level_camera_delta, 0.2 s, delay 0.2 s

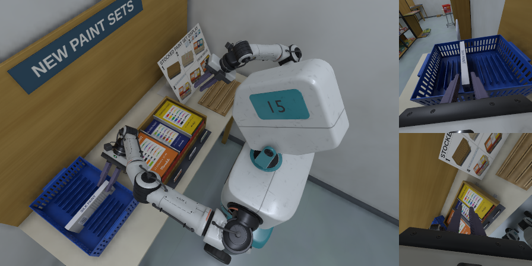R 39 733 687, -57 82 8, 81 57 -11, 22. L -365 960 296, -42 58 -70, -86 -1 52, 34. Base. Camera 1057, 5 85 52, 100 -5 0

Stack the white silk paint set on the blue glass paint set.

R500500500 L500501499500501500483 B500500500
